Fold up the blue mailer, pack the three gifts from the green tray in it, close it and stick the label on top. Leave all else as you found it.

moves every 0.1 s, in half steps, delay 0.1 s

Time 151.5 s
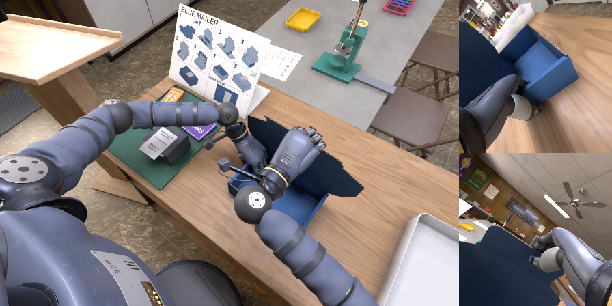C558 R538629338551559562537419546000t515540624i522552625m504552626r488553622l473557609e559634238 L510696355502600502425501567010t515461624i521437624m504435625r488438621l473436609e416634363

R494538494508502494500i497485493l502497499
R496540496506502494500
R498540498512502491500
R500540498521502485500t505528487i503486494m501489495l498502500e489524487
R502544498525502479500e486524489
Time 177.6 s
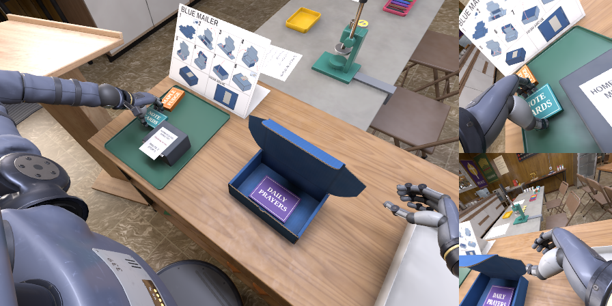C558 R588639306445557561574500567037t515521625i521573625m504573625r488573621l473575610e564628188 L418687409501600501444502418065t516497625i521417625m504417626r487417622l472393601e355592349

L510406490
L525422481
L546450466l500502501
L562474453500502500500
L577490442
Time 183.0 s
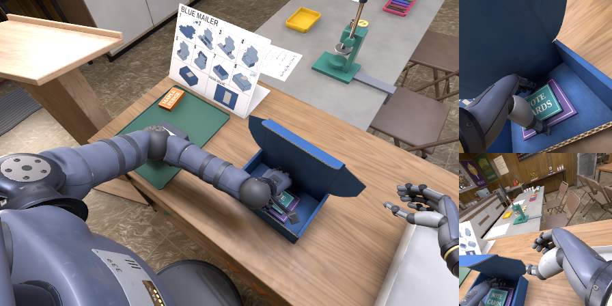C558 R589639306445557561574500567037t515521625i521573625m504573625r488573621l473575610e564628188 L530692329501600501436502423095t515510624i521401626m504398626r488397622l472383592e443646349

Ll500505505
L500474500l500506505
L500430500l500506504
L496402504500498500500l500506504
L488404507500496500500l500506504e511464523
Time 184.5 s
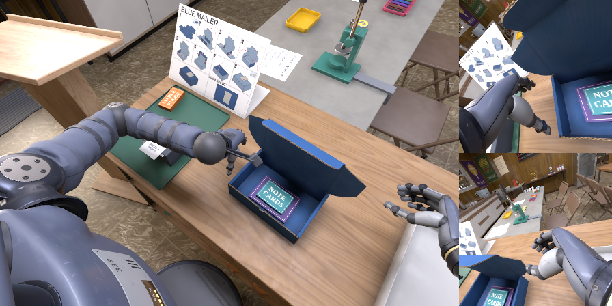C558 R589639306445557561574500567037t515521625i521573625m504573625r488573621l473575610e564628188 L494667355501600502472502404096t515509624i521398625m504398626r488397622l472398604e412635363

L438500579500464500500
L442502581500462502500
L442502583500460502500
L442502585500460500500e458478504
L442500583502462500500e462476504
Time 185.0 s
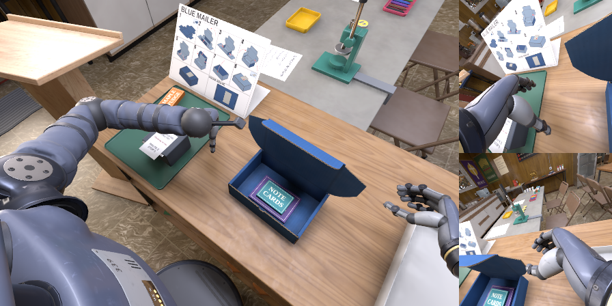C558 R589639306445557561574500567037t515521625i521573625m504573625r488573621l473575610e564628188 L477668376500600501506501400096t515509624i521398625m504398626r488397622l472398604e398630364

L442500583502462500500e468480502
L442502583500462500500e474484501
L442502583500460500500e478484501
L442502583500460500500
L442500583500462500500
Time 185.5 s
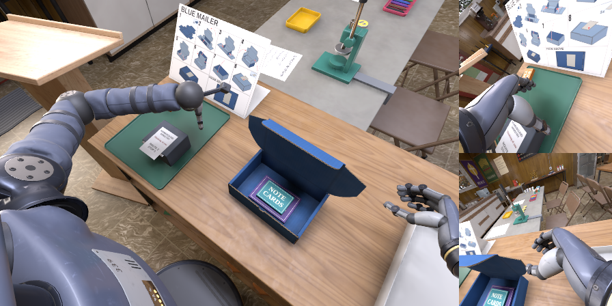C558 R589639306445557561574500567037t515521625i521573625m504573625r488573621l473575610e564628188 L461668398500600501541501409096t515509624i521398625m504398626r488397622l472398604e391625364

L442502581500462502500
L442500583502462502500
L442500583502460500500
L442500583502460500500
L442502581500462500500
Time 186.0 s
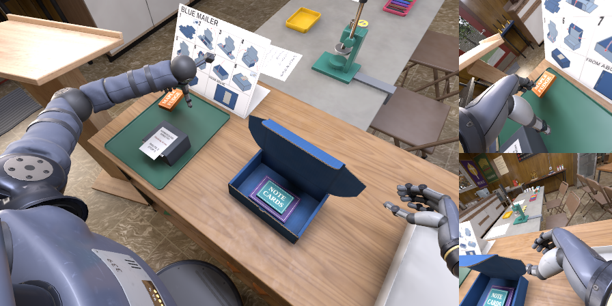C558 R589639306445557561574500567037t515521625i521573625m504573625r488573621l473575610e564628188 L445668420499600501571501429096t515509624i521398625m504398626r488397622l472398604e392624365

L444502581500462500500e528490509
L453512572502468502500e534492510
L461528554502474502500
L476532535502484500500
L487520519502492500500
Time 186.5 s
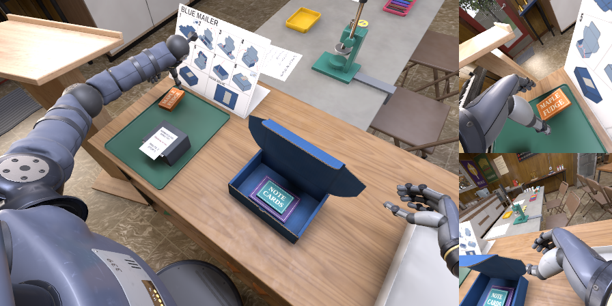C558 R589639306445557561574500567037t515521625i521573625m504573625r488573621l473575610e564628188 L432672438499600500588501453096t515509624i521398625m504398626r488397622l472398604e400624367

L496508508502496500500
L498502502
hold
hold
L500530500t500496500i500505500m500503499r500503500
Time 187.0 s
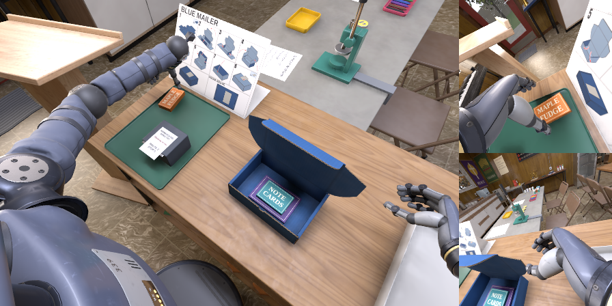C558 R589639306445557561574500567037t515521625i521573625m504573625r488573621l473575610e564628188 L431674440499600501590501455096t515509624i521398625m504398626r488397622l472398604e401624367

L498558498t500489500i500511500m500511499r500511500l500506503
L500548498t500495501i500503501m500501500r500507500l500505503
L500520500t500499500i500501500m500502500r500501499l500498499
L498526498500498500500t500499500i500501500m500501500r500503500l500502501
L498548498t500491500i500506500m500506500l500505502
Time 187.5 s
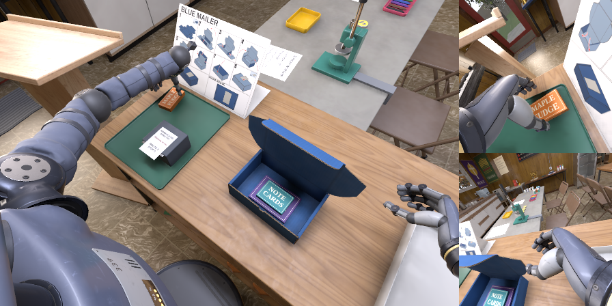C558 R589639306445557561574500567037t515521625i521573625m504573625r488573621l473575610e564628188 L431683440499600501590501456084t515502625i521404626m504403625r488404622l472400605e402627366

L500552500t500499499i500500499m500503500r500503500l500503501
L500540500t500501500i500499500r500502500l500504502
L504524498t500494500i500503500m500503500
L508510494t500499500i500502500m500502500
L508504494t500494500i500503500
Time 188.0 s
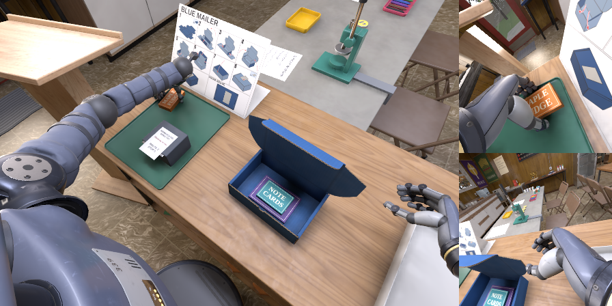C558 R589639306445557561574500567037t515521625i521573625m504573625r488573621l473575610e564628188 L431694439499600500590501456073t515496625i521408626m504408625r488408622l472406608e406631364

L508506494t500503500i500500499
hold
L502502500i500499500
L500500500
hold
Lt500498500i500505500m500504500r500504500l500503501
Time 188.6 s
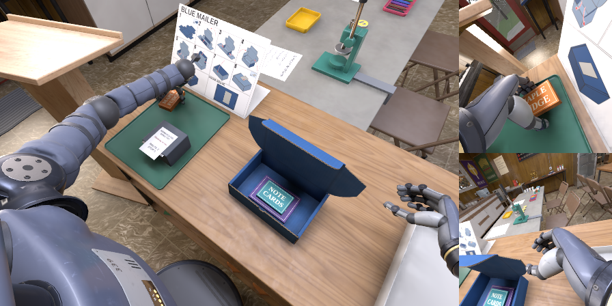C558 R589639306445557561574500567037t515521625i521573625m504573625r488573621l473575610e564628188 L432695439499600501590501456074t515498625i521408625m504409625r488408622l472407608e407632364

Lt500497500m500505500l500504501
Lm500505500r500504500
Lt500497500i500505500m500505500r500504500l500506500
Li500505500m500505500r500505500l500506500
Lt500497500i500505500m500505500l500506500
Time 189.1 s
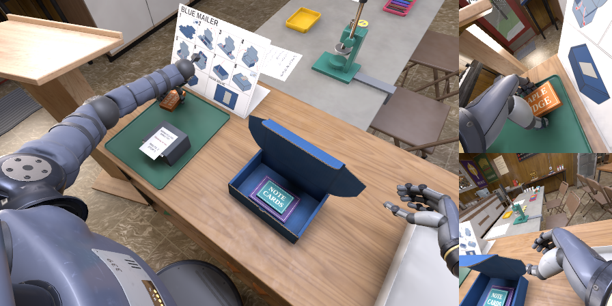C558 R589639306445557561574500567037t515521625i521573625m504573625r488573621l473575610e564628188 L432695439499600501590501456064t515494625i521415625m504415625r488415622l472415609e407632364

Li500505500m500505500r500505500l500506500
Lt500497500i500505500m500505500r500505500l500506500
Lt500497500i500505500m500505500r500505500l500506500
Lt500500499i500501500m500500499r500506500l500502500
Lt500493500i500502500m500501500
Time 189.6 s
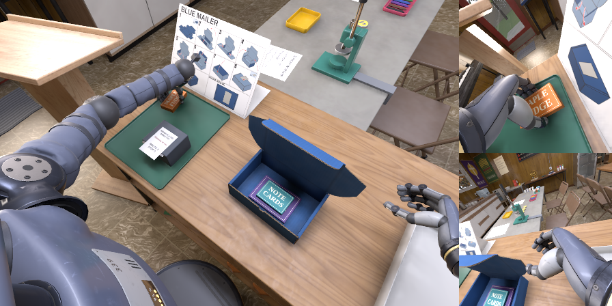C558 R589639306445557561574500567037t515521625i521573625m504573625r488573621l473575610e564628188 L432695439499600501590501456058t515493625i521421625m504421625r488421622l472423609e407632364

Lt500485499i500505499m500502499r500501500
Lt500482499i500508499m500504499r500503499
hold
Lt500482498i500511499m500507499l500503500
hold
hold
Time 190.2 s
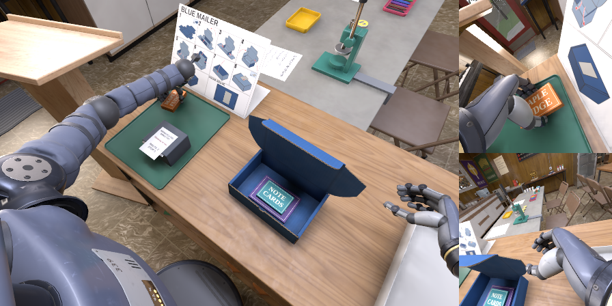C558 R589639306445557561574500567037t515521625i521573625m504573625r488573621l473575610e564628188 L432695439499600501590501456053t516490624i521422625m504422625r488422622l472425609e407632364

hold
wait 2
L500470500
L500440500
L500412500e475464513
L500402496
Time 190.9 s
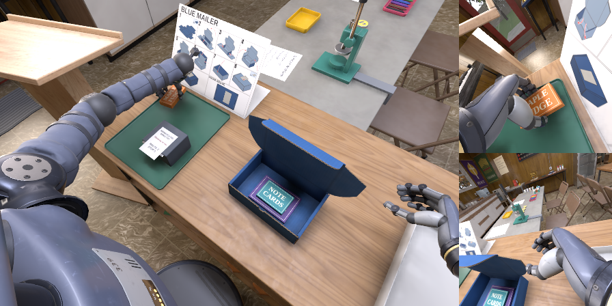C558 R589639306445557561574500567037t515521625i521573625m504573625r488573621l473575610e564628188 L432687439499600501590501456053t516490624i521422625m504422625r488422621l472426609e405630365

L509406486500506500500
L519426473500512500500
L534452452500520500500
L545476432500528500500
L556492417498534500500
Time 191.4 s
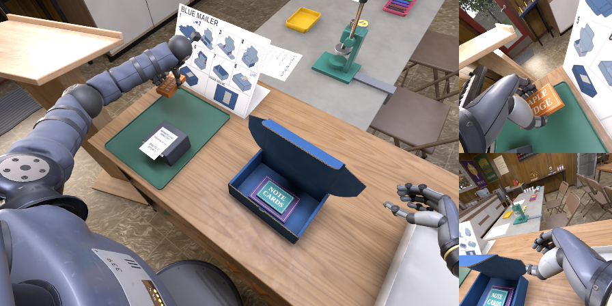C558 R589639306445557561574500567037t515521625i521573625m504573625r488573621l473575610e564628188 L438668431499600501584502446053t516490624i521422625m504422625r488422621l472426609e398623366

L560498413498536500500e480504495
L560500411500536500500
L560498413500536500500
L560500411498538500500
L560500411498538500500
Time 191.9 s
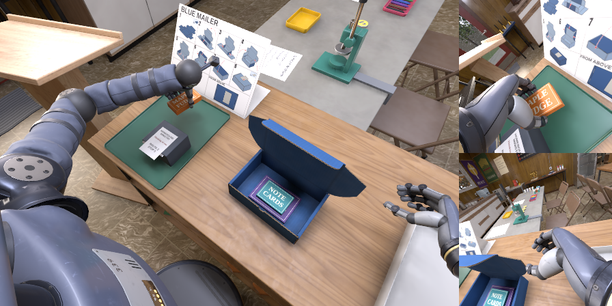C558 R589639306445557561574500567037t515521625i521573625m504573625r488573621l473575610e564628188 L456667406499600502559502420053t516490624i521422625m504422625r488422621l472426609e393626364

L560500413498536500500
L562500413498536500500e524512499
L562498413500536500500e530512499
L560498411500536500500e534516500
L560498411500536500500e540520498
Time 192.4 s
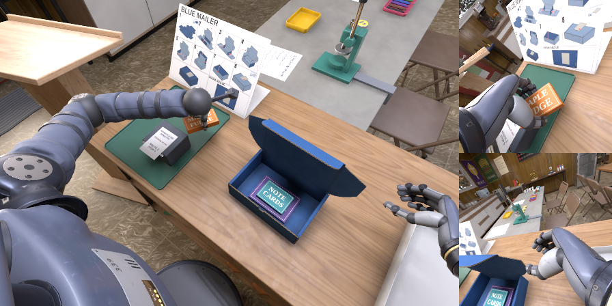C558 R589639306445557561574500567037t515521625i521573625m504573625r488573621l473575610e564628188 L471667385499600502533502405053t516490624i521422625m504422625r488422621l472426609e398629364

L560498413498538500500t498482498e544520496
L560500413498538500500e548516496
L560500413500536500500e554512497
L564498415500536498500e560512493
L568500419498536500500e563512491
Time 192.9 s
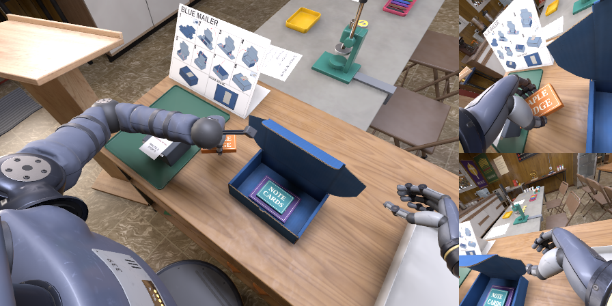C558 R589639306445557561574500567037t515521625i521573625m504573625r488573621l473575610e564628188 L489667360500600502496502400053t515490624i521422625m504422625r488422621l472426609e415635363

L570500425498538500500
L573502429500538500500
L577502436500536500500
L581502438500536500500t501482498e567500485
L581502440500538498500e563494485
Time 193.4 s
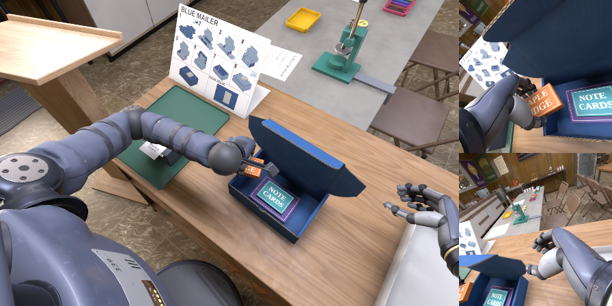C558 R589639306445557561574500567037t515521625i521573625m504573625r488573621l473575610e564628188 L508668343500600502465502406053t515490624i521422625m504422625r488422621l472426609e429637360

L581502442500538498500
L577500446498534500500
L568500451498530500500
L548500466500522498500
L523500483500512498500
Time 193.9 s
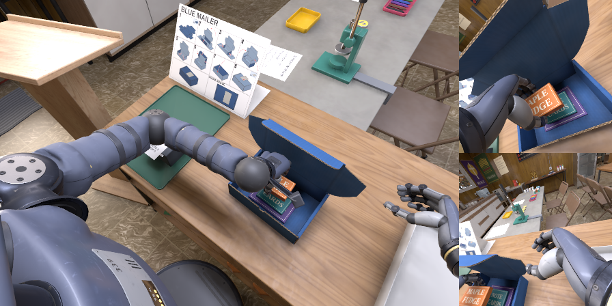C558 R589639306445557561574500567037t515521625i521573625m504573625r488573621l473575610e564628188 L529668329501600502437502422053t516490624i521422625m504422625r488422621l472426609e447636354

L506500496
hold
hold
hold
L500538500e492510498
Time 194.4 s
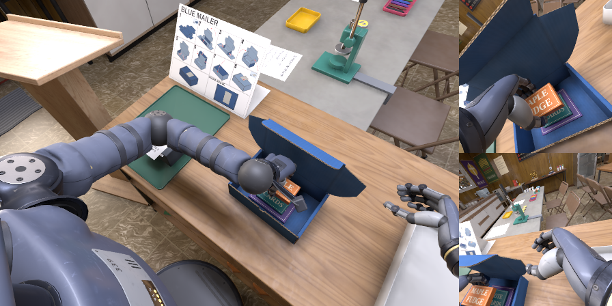C558 R589639306445557561574500567037t515521625i521573625m504573625r488573621l473575610e564628188 L530668328501600501436502423053t516490624i521422625m504422625r488422621l472426609e447636354

L502574502e484524493
L500584504e482530489
L500568502e486524489
L500548500
L500530500
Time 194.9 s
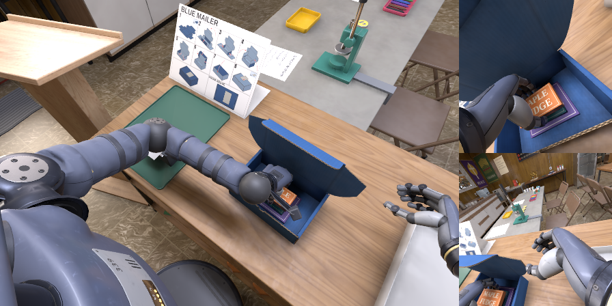C558 R589639306445557561574500567037t515521625i521573625m504573625r488573621l473575610e564628188 L530686329501600501436502423053t516490624i521422625m504422625r488422621l472426609e444642351

L500514500
hold
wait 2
Lt500491500i499505500m500503500r500501500
Lt500501500i500501500m500501500r500501500
Lt500502500i500499500m500499500r500498500l500498500
